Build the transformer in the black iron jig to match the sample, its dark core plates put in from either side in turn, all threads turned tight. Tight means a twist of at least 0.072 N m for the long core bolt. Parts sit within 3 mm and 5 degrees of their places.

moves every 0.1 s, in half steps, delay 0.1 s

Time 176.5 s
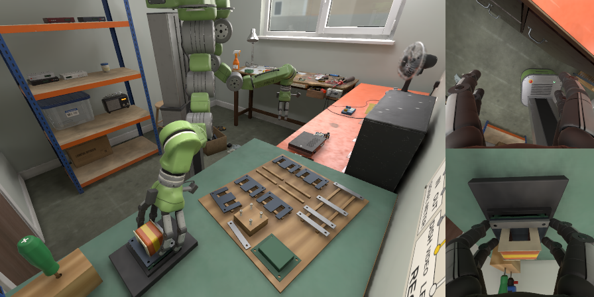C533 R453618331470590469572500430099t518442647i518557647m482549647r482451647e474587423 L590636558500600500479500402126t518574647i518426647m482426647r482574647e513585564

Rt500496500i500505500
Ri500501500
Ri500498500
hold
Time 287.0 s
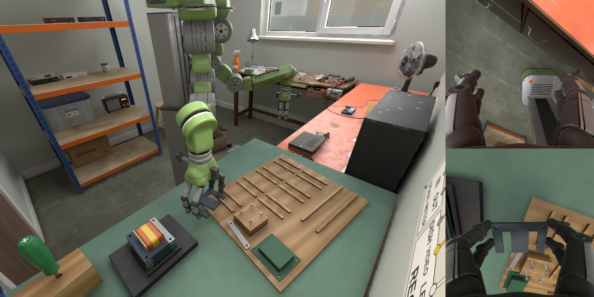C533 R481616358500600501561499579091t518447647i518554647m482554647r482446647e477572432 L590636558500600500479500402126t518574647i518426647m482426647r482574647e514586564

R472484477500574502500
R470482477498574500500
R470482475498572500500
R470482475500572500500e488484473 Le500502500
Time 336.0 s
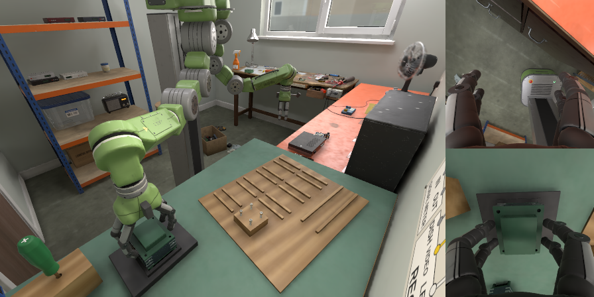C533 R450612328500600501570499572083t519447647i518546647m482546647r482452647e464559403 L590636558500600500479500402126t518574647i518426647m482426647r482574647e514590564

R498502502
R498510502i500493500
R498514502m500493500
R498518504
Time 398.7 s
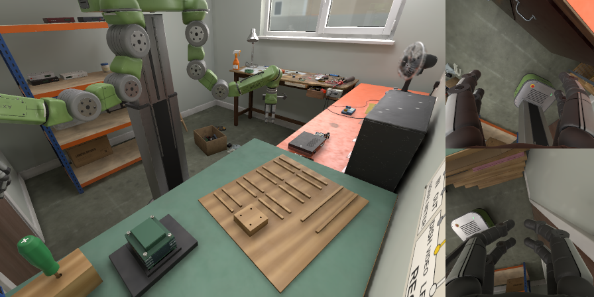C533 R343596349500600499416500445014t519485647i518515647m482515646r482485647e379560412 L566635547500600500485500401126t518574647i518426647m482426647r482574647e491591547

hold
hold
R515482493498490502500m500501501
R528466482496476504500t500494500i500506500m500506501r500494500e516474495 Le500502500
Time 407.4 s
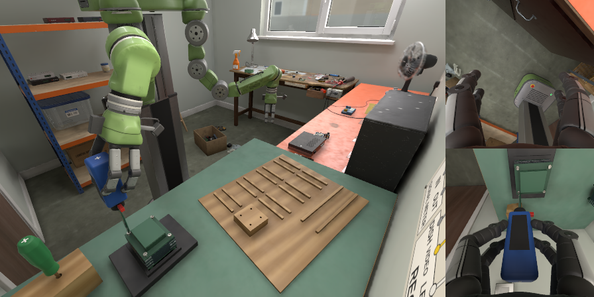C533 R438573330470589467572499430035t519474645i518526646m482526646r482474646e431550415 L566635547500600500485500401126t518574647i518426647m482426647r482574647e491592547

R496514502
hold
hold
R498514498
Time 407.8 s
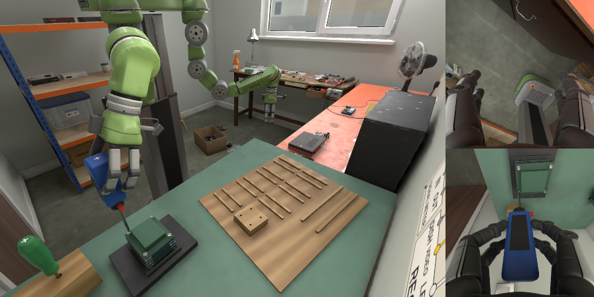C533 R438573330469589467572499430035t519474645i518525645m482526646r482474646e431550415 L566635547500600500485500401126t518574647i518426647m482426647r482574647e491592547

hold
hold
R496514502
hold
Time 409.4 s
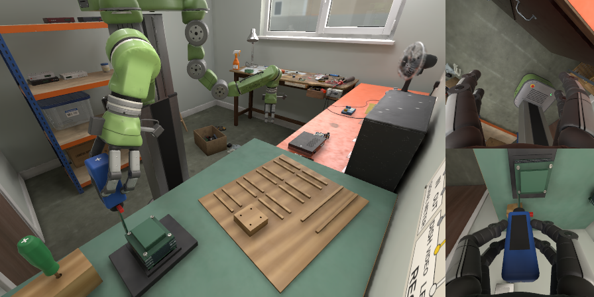C533 R438573330469589467572499430035t519474645i518525645m482526646r482474646e430550415 L566635547500600500485500401126t518574647i518426647m482426647r482574647e491591547

hold
hold
R496514500
hold
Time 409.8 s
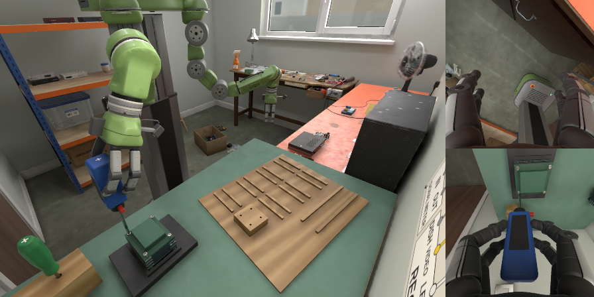C533 R438574330469589467572499430035t519474645i518525645m482526646r482474646e430550415 L566635547500600500485500401126t518574647i518426647m482426647r482574647e491591547

R496514502
hold
hold
R498516500
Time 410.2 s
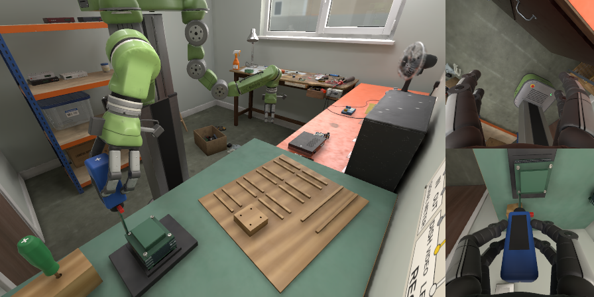C533 R438574330469589467572499430035t519474645i518525645m482526646r482474646e430550415 L566635547500600500485500401126t518574647i518426647m482426647r482574647e491591547

hold
hold
hold
hold
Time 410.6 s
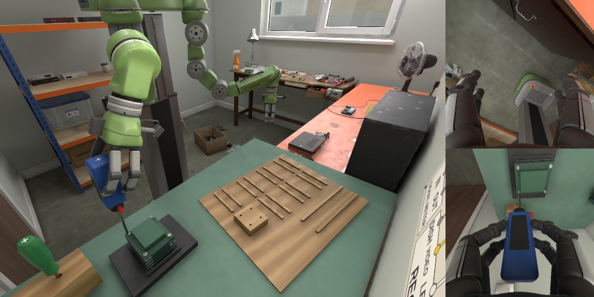C533 R438574330469589467572499430035t519474645i518525645m482526646r482474646e430550415 L566635547500600500485500401126t518574647i518426647m482426647r482574647e491591547

hold
hold
hold
hold
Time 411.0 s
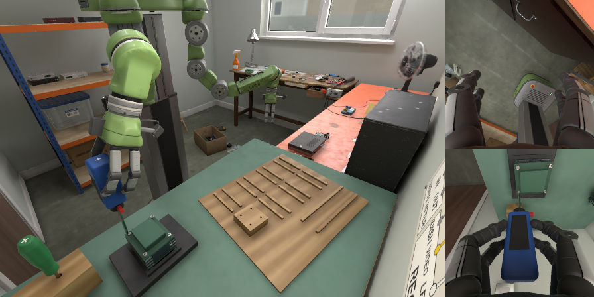C533 R438574330469589467572499430035t519474645i518525645m482526646r482474646e430550415 L566635547500600500485500401126t518574647i518426647m482426647r482574647e491591547

hold
hold
hold
Rt499523492i501468486m501467486r501533486
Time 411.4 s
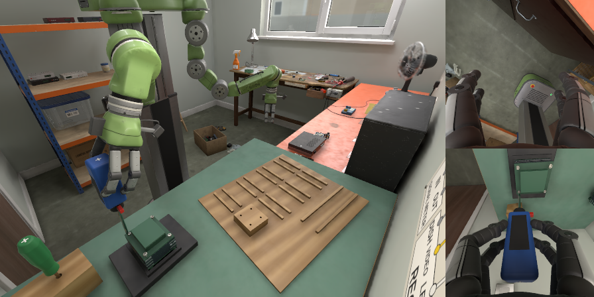C533 R438574330469589467572499430035t519474645i518525645m482526646r482474646e430550415 L566635547500600500485500401126t518574647i518426647m482426647r482574647e491591547

hold
hold
hold
hold
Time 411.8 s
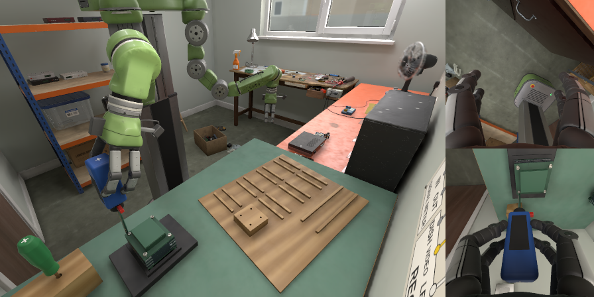C533 R438574330469589467572499430035t518474645i518525645m482526646r482474646e430550415 L566635547500600500485500401126t518574647i518426647m482426647r482574647e491591547

hold
hold
hold
hold
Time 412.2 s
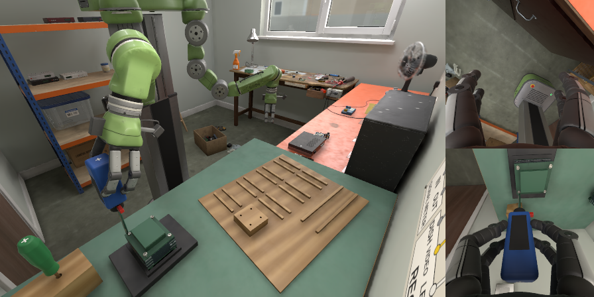C533 R438574330469589467572499430035t518474645i518525645m482526646r482474646e430550415 L566635547500600500485500401126t518574647i518426647m482426647r482574647e491591547

hold
hold
hold
hold
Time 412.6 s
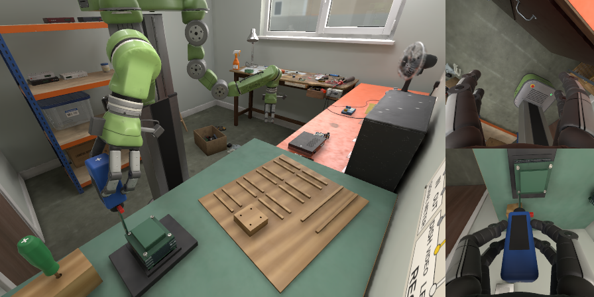C533 R438574330469589467572499430035t518474645i518525645m482526646r482474646e430550415 L566635547500600500485500401126t518574647i518426647m482426647r482574647e491591547

hold
hold
hold
R498518500
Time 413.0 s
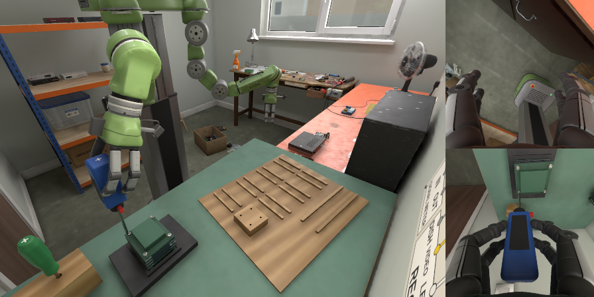C533 R438574330469589467572499430035t518474645i518525645m482526646r482474646e430550415 L566635547500600500485500401126t518574647i518426647m482426647r482574647e491591547

hold
hold
hold
hold
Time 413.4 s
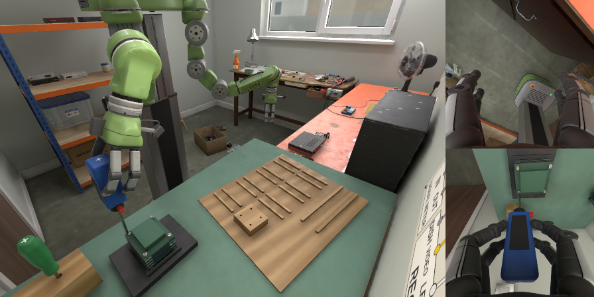C533 R438574330469589467572499430035t518474645i518525645m482526646r482474646e430550415 L566635547500600500485500401126t518574647i518426647m482426647r482574647e491591547

hold
hold
hold
hold
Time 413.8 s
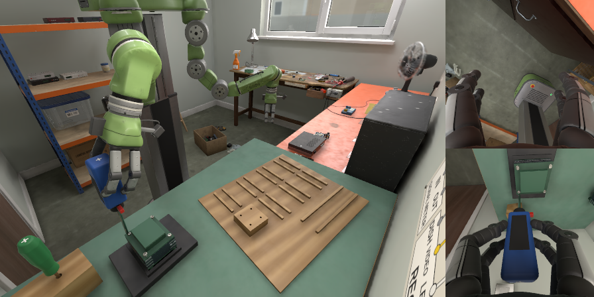C533 R438574330469589467572499430035t518474645i518525645m482526646r482474646e431550415 L566635547500600500485500401126t518574647i518426647m482426647r482574647e491591547

hold
hold
hold
hold
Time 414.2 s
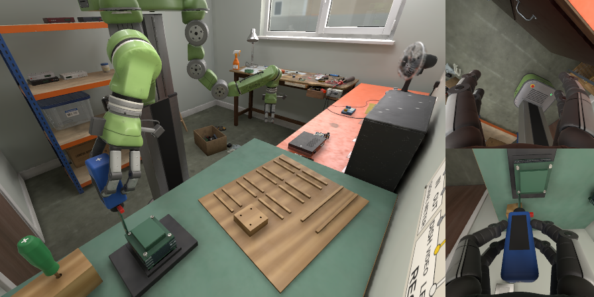C533 R438574330469589467572499430035t518474645i518525645m482526646r482474646e431550415 L566635547500600500485500401126t518574647i518426647m482426647r482574647e491591547

hold
R496520502
hold
hold
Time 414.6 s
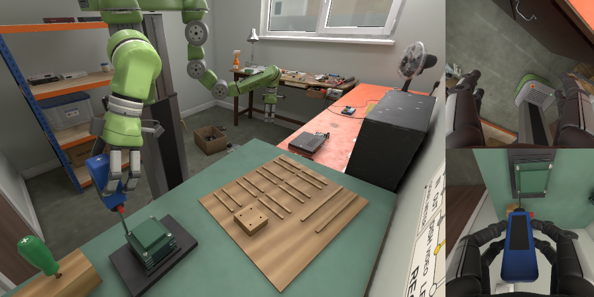C533 R438574330469589467572499430035t518474645i518525645m482526646r482474646e430550415 L566635547500600500485500401126t518574647i518426647m482426647r482574647e491591547

hold
hold
hold
hold
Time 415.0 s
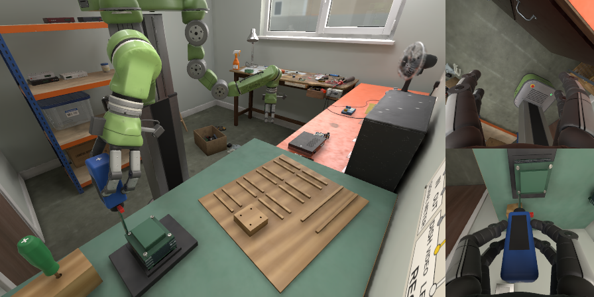C533 R438574330469589466572498430035t518474645i518525645m482526646r482474646e430550415 L566635547500600500485500401126t518574647i518426647m482426647r482574647e491591547

hold
hold
hold
hold
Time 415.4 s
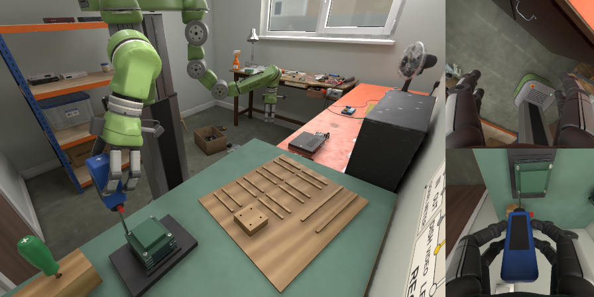C533 R438574330469589466572498430035t518474645i518525645m482526646r482474646e430550415 L566635547500600500485500401126t518574647i518426647m482426647r482574647e491591547

hold
hold
hold
hold
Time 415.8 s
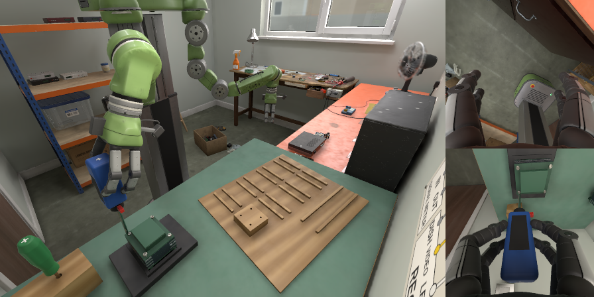C533 R438574330469589466572498430035t518474645i518525645m482526646r482474646e430550415 L566635547500600500485500401126t518574647i518426647m482426647r482574647e491591547

hold
hold
R496522498
hold
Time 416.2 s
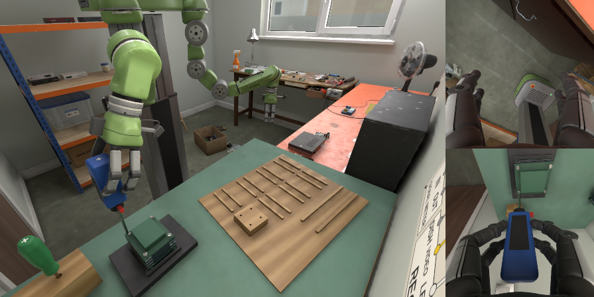C533 R438574330469589466572498430035t518474645i518525645m482526646r482474646e430550415 L566635547500600500485500401126t518574647i518426647m482426647r482574647e491591547

hold
R498522500
hold
hold
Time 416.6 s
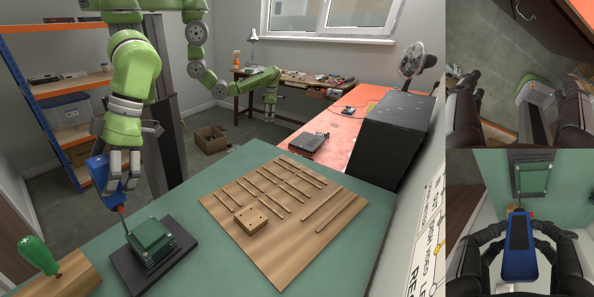C533 R438574330469589466572499430035t518474645i518525645m482526646r482474646e430550415 L566635547500600500485500401126t518574647i518426647m482426647r482574647e491591547

R496522500
hold
hold
hold
